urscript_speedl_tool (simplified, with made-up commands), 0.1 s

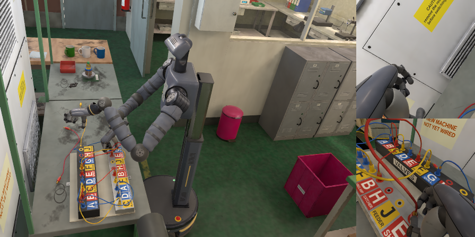R -225 1182 1326, 28 91 -30, -72 -1 -70, 8, tips 18 31 107, 18 63 108, 7 45 69, -10 41 62, -22 40 55. L -427 983 1287, -33 92 -21, 94 33 -7, 35, tips 15 -13 111, 15 -82 112, 6 -44 74, -10 -40 66, -21 -39 60. Base. Camera 1237, 8 55 83, 99 -14 0

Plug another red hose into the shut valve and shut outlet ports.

right: speedl(in_tool([-0.003, 0.000, -0.009, 0.02, -0.30, 0.02]), a=5)
right: rq_move(235)
right: set_thumb([0.000, 0.000, 0.000])
right: set_index([0.000, 0.000, 0.000])
right: set_middle([0.000, 0.000, 0.000])
right: set_ring([0.000, 0.000, 0.000])
right: set_little([0.000, 0.000, 0.000])
left: speedl(in_tool([0.000, 0.000, 0.000, 0.00, 0.00, 0.00]), a=5)
left: rq_move(162)
left: set_thumb([0.000, 0.000, 0.000])
left: set_index([0.000, 0.000, 0.000])
left: set_middle([0.000, 0.000, 0.000])
left: set_ring([0.000, 0.000, 0.000])
left: set_little([0.000, 0.000, 0.000])
set_base([0.000, 0.000, 0.00])
